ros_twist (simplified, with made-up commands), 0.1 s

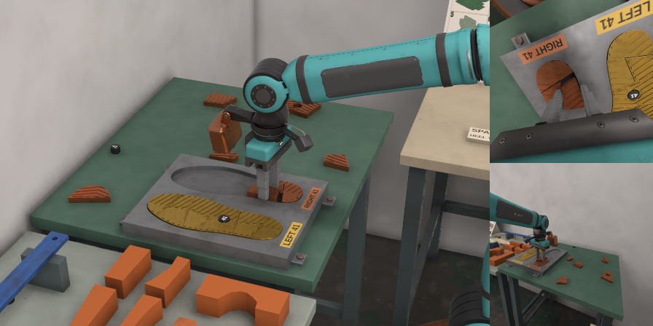R 502 86 47, 0 0 -100, 1 100 0, 35. Camera -86 1304 930, 40 -76 -52, -89 -46 -1

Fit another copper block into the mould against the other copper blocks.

twist: {linear: {x: -0.021, y: 0.000, z: -0.001}, angular: {x: 0.00, y: 0.00, z: 0.00}}
gripper: {position: 0.000}
